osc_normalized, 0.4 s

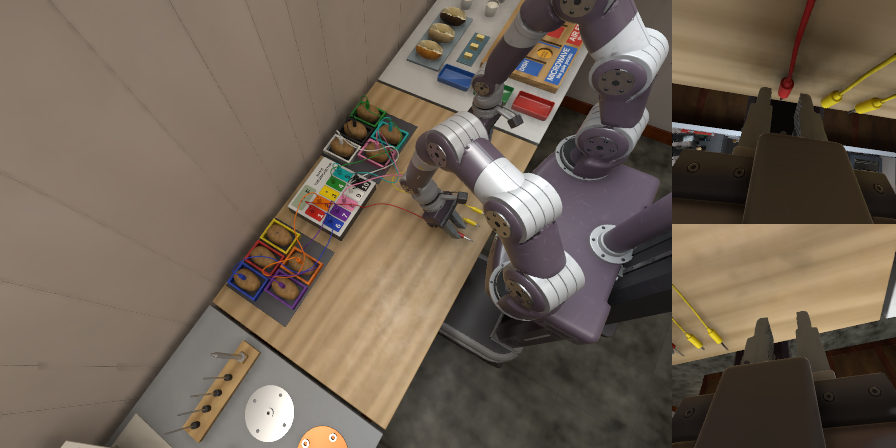R 294 -205 115, -21 2 -98, -10 -100 0, 26. L 236 43 30, -68 0 -73, 0 -100 0, 25. Base. Camera 229 487 1017, 30 -26 -92, -83 -54 -12

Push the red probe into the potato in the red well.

[-0.003, 0.001, 0.001, 0.000, 0.000, 0.000, 0.46, -0.014, -0.003, -0.072, 0.003, 0.028, 0.011, 0.46, 0.000, 0.000, 0.000]
